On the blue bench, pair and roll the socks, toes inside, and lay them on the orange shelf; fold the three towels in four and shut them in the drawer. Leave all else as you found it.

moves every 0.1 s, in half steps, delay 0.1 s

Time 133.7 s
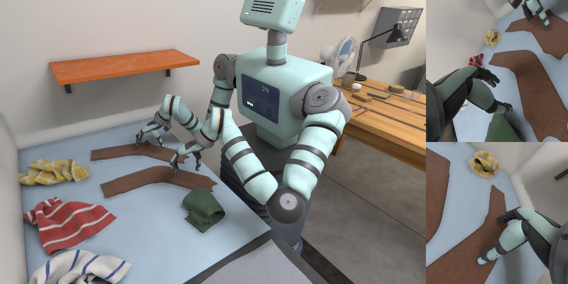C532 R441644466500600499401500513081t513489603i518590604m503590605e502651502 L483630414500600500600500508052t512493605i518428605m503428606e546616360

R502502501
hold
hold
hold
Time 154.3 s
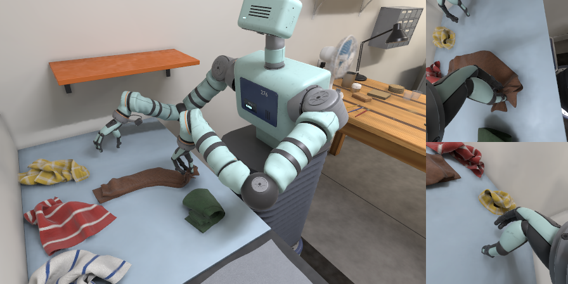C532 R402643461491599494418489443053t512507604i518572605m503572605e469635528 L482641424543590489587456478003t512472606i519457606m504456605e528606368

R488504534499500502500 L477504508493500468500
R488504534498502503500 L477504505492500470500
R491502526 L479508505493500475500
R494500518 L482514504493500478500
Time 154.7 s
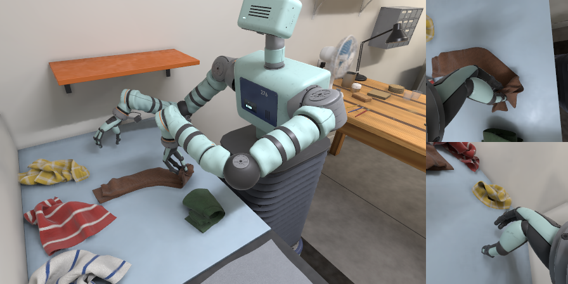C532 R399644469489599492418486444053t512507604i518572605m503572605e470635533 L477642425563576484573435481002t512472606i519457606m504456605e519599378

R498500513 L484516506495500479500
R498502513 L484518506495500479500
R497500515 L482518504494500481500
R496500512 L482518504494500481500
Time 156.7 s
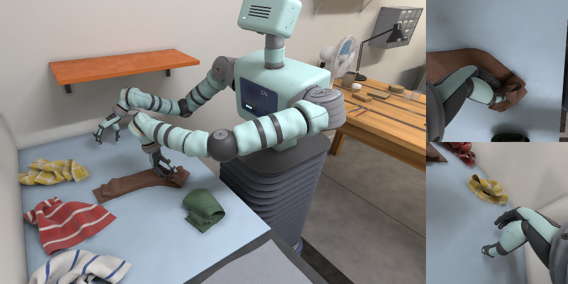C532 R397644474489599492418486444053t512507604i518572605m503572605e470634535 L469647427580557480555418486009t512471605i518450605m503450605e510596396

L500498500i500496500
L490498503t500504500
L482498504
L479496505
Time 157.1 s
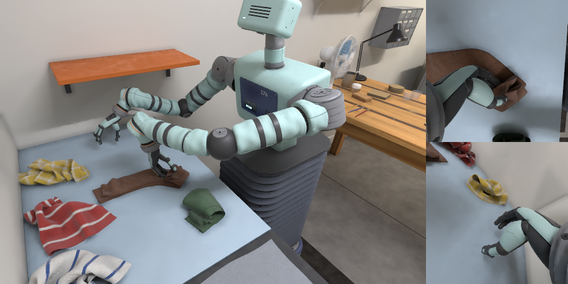C532 R397644474489599492418486444053t512507604i518572605m503572605e470634535 L467646428580557480555418485018t513476604i518445605m503446605e509595399

L480496508i500501500
L480498508
L479496505
L486488502501500508500e493482507
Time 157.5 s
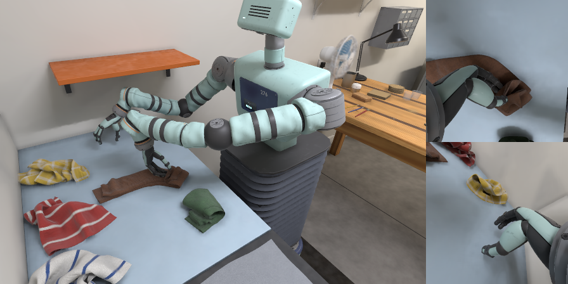C532 R397644474489599492418486444053t512507604i518572605m503572605e470634535 L462645429580557480555418485018t513476604i518445605m503445606e507592410

L494480501502502514500e499482463
L498478499504500515500e501482454
L497478500504500515500e502484460
L498480503504500515500e502486467
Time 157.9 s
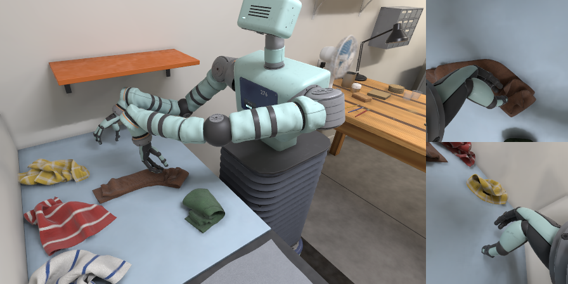C532 R397644474489599492418486444053t512507604i518572605m503572605e470634535 L459641430574565481563424484018t513476604i518446605m503445606e507588401

L499480502504500515500t500503500i500497500m500498500
R503500500 L510484497507500522500
L522490493509500529500i500497500m500497500
L529490491510500531500t500503500i500496500m500496500
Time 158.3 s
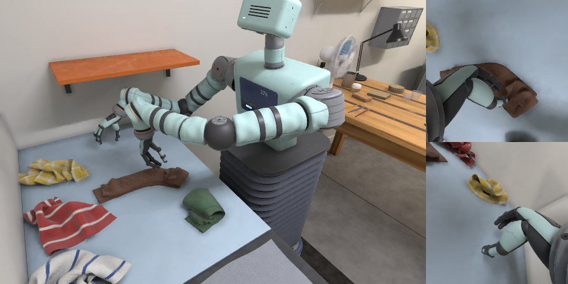C532 R397644474489599492418486444053t512507604i518572605m503572605e470634535 L460637430560578484576438480023t513479604i518443605m503443606e511587388

L530490492510498531500i500497500m500497500
L529492494510498531500t500505500i500495500m500495500
L528492495508500530500t500503500i500498500m500498499
L529492494508500530500t500506500i500495500m500495499
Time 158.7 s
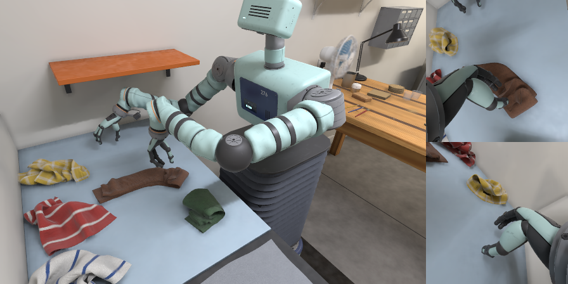C532 R397644474489599492418486444053t512507604i518572605m503572605e470634535 L465635428542590490588457478030t513482604i518439605m503439606e519591373

L527492492508500533500t500503500i500498500m500498500
L527492492508500533500t500506500i500494500m500494500
L529494494510500531500t500502500i500498500m500498500
L529494494508500530500t500506500i500494500m500494500
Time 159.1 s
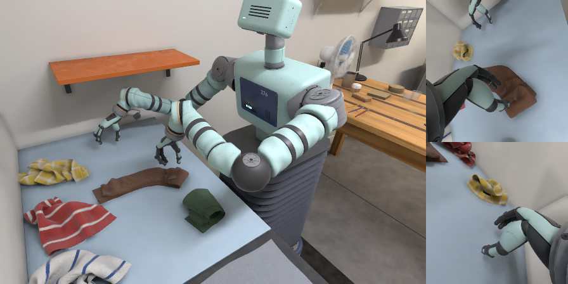C532 R397644474489599492418486444053t512507604i518572605m503572605e470634535 L470633427517598496595482476040t512487604i518434605m503434605e530597362

L526494494506500529500
L517498497504500518500e529528486
hold
hold
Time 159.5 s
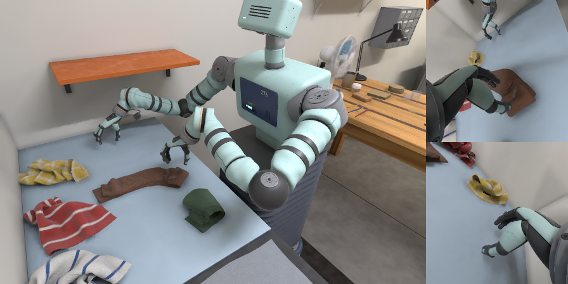C532 R397644474489599492418486444053t512507604i518572605m503572605e470634535 L474632426500600500597500475049t512491604i518430605m503430605e536602359

hold
L508510499503502510500t500499500i500501500m500501500
L514520498506504516500t500498500i500502500m500502500
L517524497506504519500t501494500i500503500m500501500
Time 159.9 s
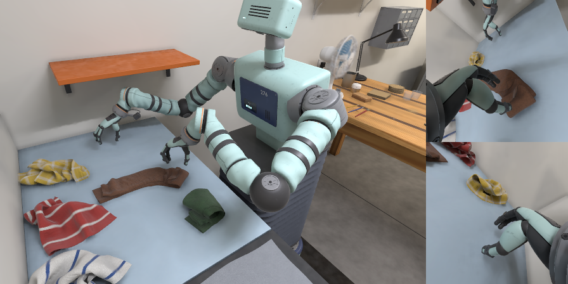C532 R397644474489599492418486444053t512507604i518572605m503572605e470634535 L474634426496600502597505474048t512491604i518430605m503430605e540606358

L516524499505504521500t500497500m500502500
L513522499505504521500t500497500i500502500m500501500
L513522499506502519500t500494500i500505500m500503500
L516524499506502519500t500501500i500501500m500500501
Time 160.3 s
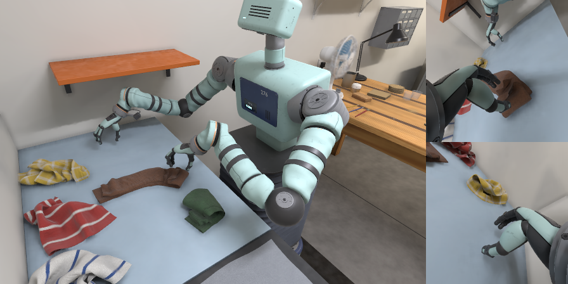C532 R397644474489599492418486444053t512507604i518572605m503572605e470634535 L476638426481598506594520472042t513487604i518433605m503432605e550616357

L514524498504504518500t500496500i500503500m500502500
L510524500502502511500t500502500i500499500m500502500
L504524501
L502526501i500499500
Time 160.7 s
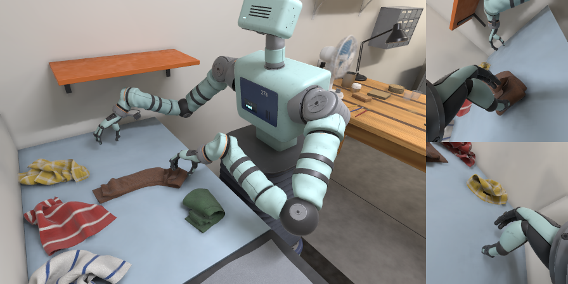C532 R397644474489599492418486444053t512507604i518572605m503572605e470634535 L478644426471595509591531472038t513486604i518435605m503434605e557621357

L502524501
L501524498
L502522501t500498500i500503500m500502500
L502514501t500496500i500502500m500501500
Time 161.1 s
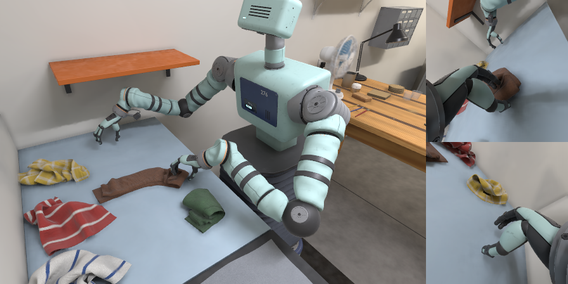C532 R397644474489599492418486444053t512507604i518572605m503572605e470634535 L478648426471595509591531472039t513487604i518434605m503435605e559624358

L500506500t500498500m500502500
L497506500502500501500m500501500
L496504502t500496500i500504500m500502500
L497506500t501491499i500507499m500504499
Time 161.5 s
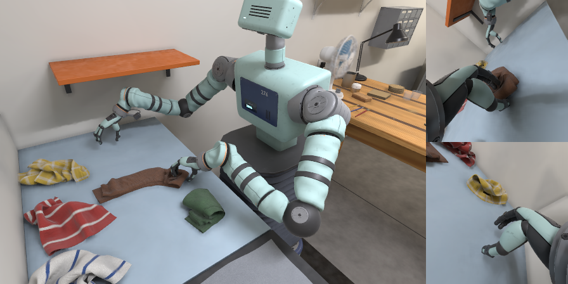C532 R397644474489599492418486444053t512507604i518572605m503572605e470634535 L478649426471595510591531472035t513484604i518436605m503437605e559624359

L497506500
L499504502t501489498i500507499m500505499
L499502502t500490498i500507499m500505500
L499502502500500503500t500492498i500506499m500505500
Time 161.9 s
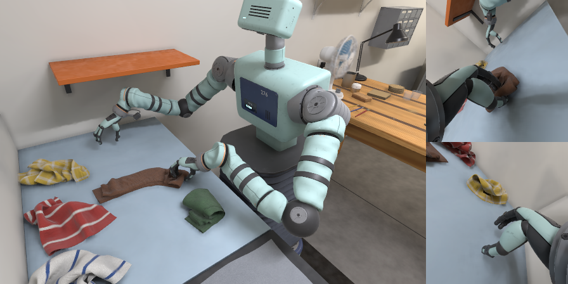C532 R397644474489599492418486444053t512507604i518572605m503572605e470634535 L477650426470595510591531472016t514472603i518445604m503442604e559625359

L499502502t500494498i499506499m500505499
L499502502t500495499i499505499m500504499
L499504502i500505499
L499504502t501496499i500505499m500503500
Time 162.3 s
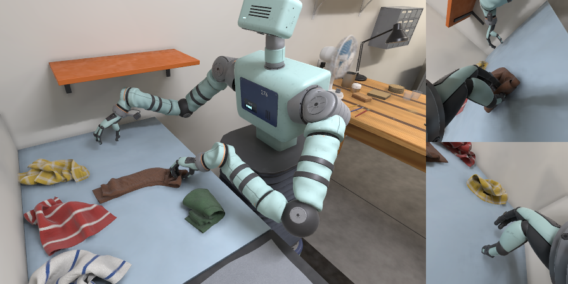C532 R397644474489599492418486444053t512507604i518572605m503572605e470634535 L476650427469595510590532472008t513468602i517448604m503446604e559625360

L499504502t501495499i500505499m500503500
L499504502i500505499m500503500
L499504502t501494499i500505499m500503500
Lt501494498i500506498
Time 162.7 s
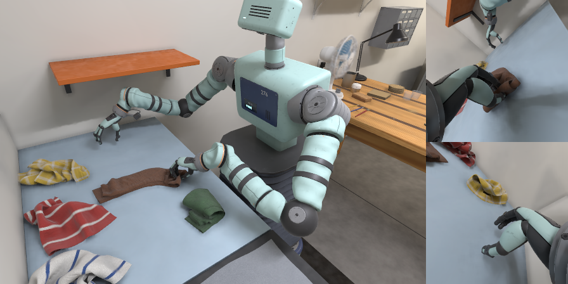C532 R397644474489599492418486444053t512507604i518572605m503572605e470634535 L475650427469595510590532472006t513468602i518449604m503448604e558625360

Lm500503499
Lt501493498i499507498m500503499
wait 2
Lm500503499
L503500500500500497500
L508492499497498490500i500507498
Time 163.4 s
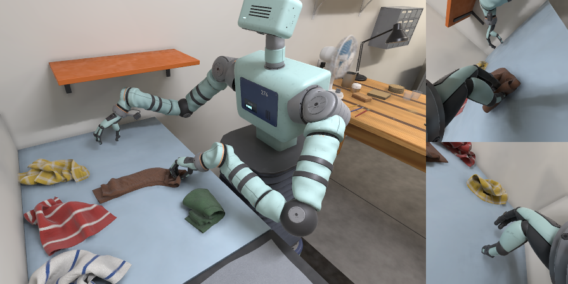C532 R397644474489599492418486444053t512507604i518572605m503572605e470634535 L475650427470595510591532472005t513467603i517450604m503449604e558625360

L513486499495496487500
L514482498496498485500m500503499
L514482498496498482500t501492497
L511484498493494478500
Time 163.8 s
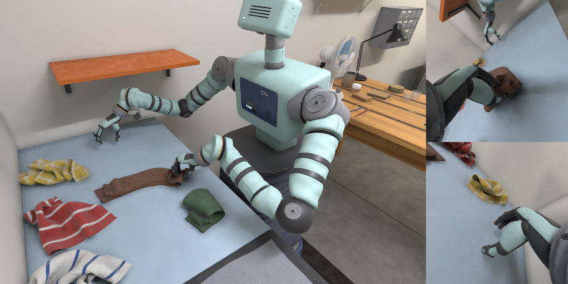C532 R397644474489599492418486444053t512507604i518572605m503572605e470634535 L478646426481598506594520473004t513468603i517451604m503450604e553620358

L510486500493492475500i500507498
L510488500492492473500
L508488499492492473500
L508486499494492474500m501503500
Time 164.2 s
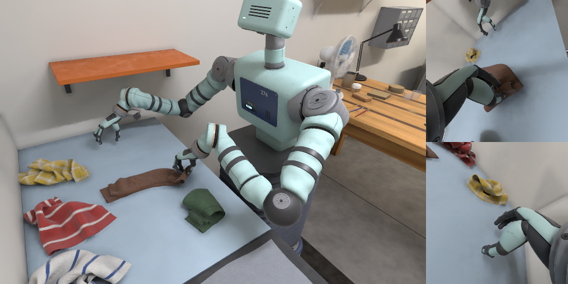C532 R397644474489599492418486444053t512507604i518572605m503572605e470634535 L481643426501600500598499478004t513468603i518451605m503451604e543613359

L504488501496492475500t501491497
L494492501496492475500
L489496502496490475500i499507498m500503499
L487496501497490476500t501490497
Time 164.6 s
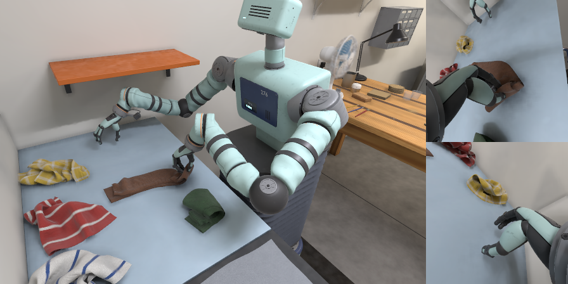C532 R397644474489599492418486444053t512507604i518572605m503572605e470634535 L480641426521598497597479486004t513468603i518452605m504451605e534605362

L487496501496492478500m500503499
L487496501496490478500
L487498501497490476500t501489496i500507497m500504498
L484502501499490474500m500504499
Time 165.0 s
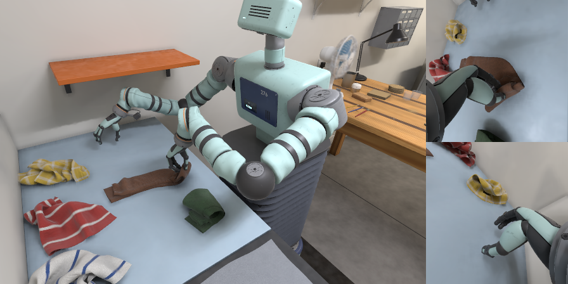C532 R397644474489599492418486444053t512507604i518572605m503572605e470634535 L478640426539592497592461493004t512468604i517452605m504452604e527598366

L482504502501488474500
L480504501501488474500
L481504499499488474500
L483506500499488474500i500507498
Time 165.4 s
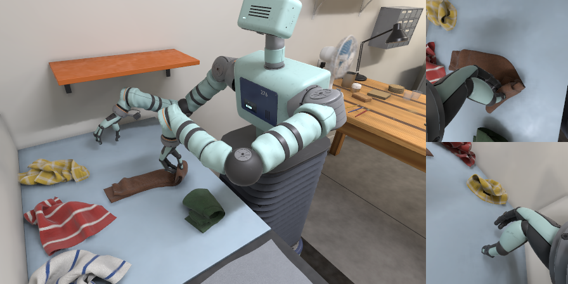C532 R397644474489599492418486444053t512507604i518572605m503572605e470634535 L474640426557582502582443501003t512468604i518452604m504452605e520593372

L480510501500490473500
L477518501502490470500
L476522500503488468500
L477524498503488468500i499507497
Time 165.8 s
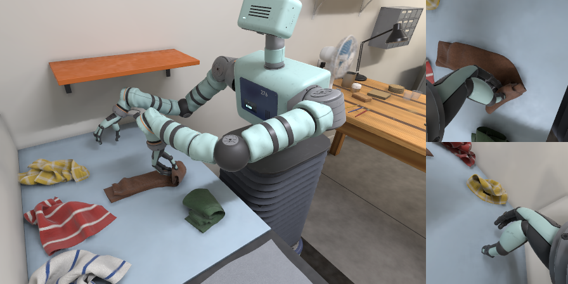C532 R397644474489599492418486444053t512507604i518572605m503572605e470634535 L469643427575565509565424507003t512468604i518452605m504452605e513591384

L483518500502492477500
hold
L501502498500498500500t502488496
hold
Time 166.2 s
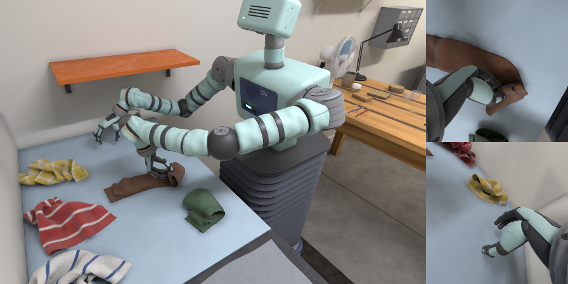C532 R397644474489599492418486444053t512507604i518572605m503572605e470634535 L466645427581557513556418508003t512468604i518452605m504452605e511592391

hold
L503502500
hold
L503502500
L498506499
L494508498
